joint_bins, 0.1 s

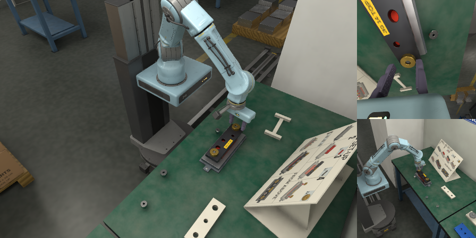R joints 45 37 37 110 -45 50 -88, 512 -150 908, 0 0 -100, -100 9 0, 45. Torso joints 500. Base. Camera 787 -809 1630, -45 53 -72, 78 63 -2

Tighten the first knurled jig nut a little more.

128 128 128 128 128 128 128 159 128 128 128 128
